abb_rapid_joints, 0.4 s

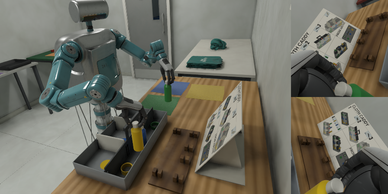R joints 41 57 -13 82 80 -79 -33, 516 -436 231, 3 1 -100, 81 59 3, 20, tips 15 28 124, 22 64 126, 4 62 124. L joints 55 12 -44 100 36 -88 18, 517 13 230, 3 -2 -100, -80 59 -3, 20, tips 15 -28 124, 21 -64 126, 4 -63 125. Torso joints 377. Base. Camera 843 -1010 678, -38 81 -45, 92 38 -9
T_ROB_R: MoveAbsJ [40.6,57.3,-13.2,82.3,79.9,-78.6,-33.5], vmax, fine, tool0;
T_ROB_R: g_MoveTo 19.7;
T_ROB_R: Set_thumb [15.3,28.5,124.4];
T_ROB_R: Set_index [22.0,64.3,126.1];
T_ROB_R: Set_middle [4.4,62.0,124.1];
T_ROB_L: MoveAbsJ [54.5,11.9,-43.6,99.7,35.8,-87.6,17.5], vmax, fine, tool0;
T_ROB_L: g_MoveTo 19.9;
T_ROB_L: Set_thumb [14.9,-28.4,124.3];
T_ROB_L: Set_index [20.9,-64.1,125.8];
T_ROB_L: Set_middle [3.6,-62.5,125.0];
Set_torso [376.9];
Set_base [0.0,0.0,0.0];

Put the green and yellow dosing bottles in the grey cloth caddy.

T_ROB_R: MoveAbsJ [39.0,61.0,-9.9,76.8,88.5,-84.1,-48.9], vmax, fine, tool0;
T_ROB_R: g_MoveTo 4.8;
T_ROB_R: Set_thumb [18.4,47.5,118.5];
T_ROB_R: Set_index [20.5,47.5,120.2];
T_ROB_R: Set_middle [4.7,58.0,122.2];
T_ROB_L: MoveAbsJ [58.8,1.9,-49.5,91.9,36.4,-85.1,15.8], vmax, fine, tool0;
T_ROB_L: g_MoveTo 4.9;
T_ROB_L: Set_thumb [17.0,-48.5,118.3];
T_ROB_L: Set_index [20.9,-49.1,121.0];
T_ROB_L: Set_middle [4.0,-56.8,122.8];
Set_base [0.1,0.1,0.0];
